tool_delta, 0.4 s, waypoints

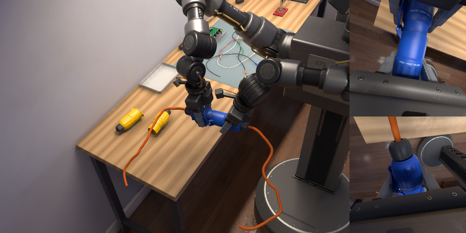R 11 930 899, 17 98 -8, 44 0 90, 60. L 84 938 865, -38 91 19, 45 0 89, 54. Camera 1191, -7 71 70, 99 10 0

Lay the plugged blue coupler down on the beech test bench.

R500499500501500500460 L500501499500501501490
